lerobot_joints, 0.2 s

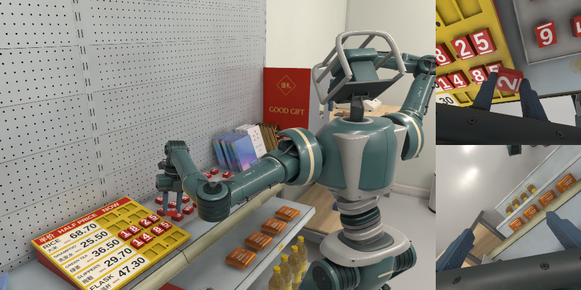R joints -17 136 49 106 139 -97 46, 347 -230 1262, 0 0 -100, 0 100 0, 110. L joints 111 112 -101 114 -103 104 1, 244 568 1011, -4 16 -99, 2 -99 -16, 35. Torso joints 425. Base. Camera -777 798 1561, 89 -35 -30, -38 -92 -4
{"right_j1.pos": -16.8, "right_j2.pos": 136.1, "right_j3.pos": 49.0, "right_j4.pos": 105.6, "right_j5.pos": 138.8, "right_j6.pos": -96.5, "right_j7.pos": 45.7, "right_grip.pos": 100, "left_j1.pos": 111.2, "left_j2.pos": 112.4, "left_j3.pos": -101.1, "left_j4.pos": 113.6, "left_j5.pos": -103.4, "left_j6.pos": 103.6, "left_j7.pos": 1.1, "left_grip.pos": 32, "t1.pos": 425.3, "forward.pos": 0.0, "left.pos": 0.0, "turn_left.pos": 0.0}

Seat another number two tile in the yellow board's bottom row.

{"right_j1.pos": -16.9, "right_j2.pos": 136.0, "right_j3.pos": 48.9, "right_j4.pos": 105.8, "right_j5.pos": 138.7, "right_j6.pos": -96.3, "right_j7.pos": 45.8, "right_grip.pos": 100, "left_j1.pos": 105.8, "left_j2.pos": 122.3, "left_j3.pos": -95.2, "left_j4.pos": 114.5, "left_j5.pos": -106.0, "left_j6.pos": 98.0, "left_j7.pos": -30.5, "left_grip.pos": 22, "t1.pos": 427.2, "forward.pos": -0.1, "left.pos": -0.1, "turn_left.pos": 0.0}
